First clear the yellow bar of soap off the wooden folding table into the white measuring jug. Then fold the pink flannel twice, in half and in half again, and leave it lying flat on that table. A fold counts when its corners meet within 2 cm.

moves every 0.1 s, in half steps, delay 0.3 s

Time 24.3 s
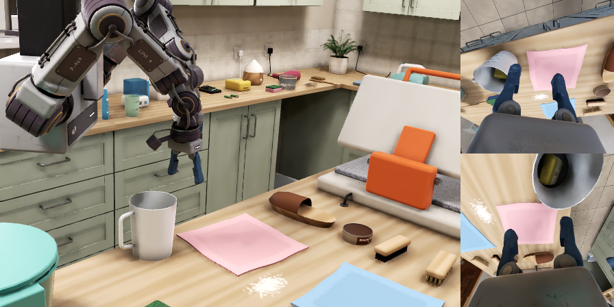C519 R482622556503600505416500554070e443527524 L478616596500600500595500532050e449530640

R522490495498450501500
R522490495496450501495
R524488497496450499500
R524488495496450499496
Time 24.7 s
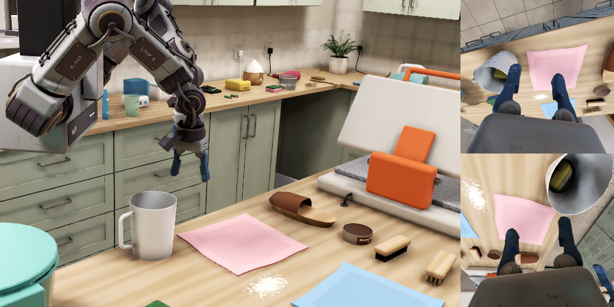C519 R485621555501600504404500529063e443527526 L478617596500600500595500532050e449530640

R524488495496450499500
R524488497496450499495
R522488497496450501500
R522488497498452501500
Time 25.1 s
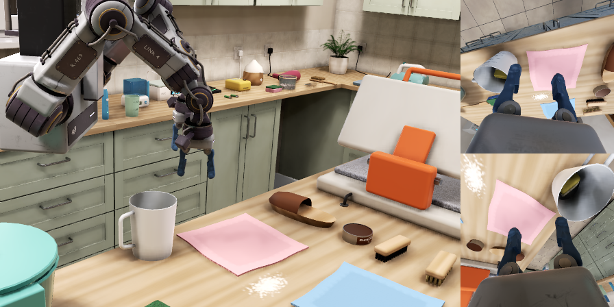C519 R488619554500600502400500504055e443527528 L478617596500600500595500532050e449530640

R516492497498466501500
hold
R504498499
R500498500500498500500
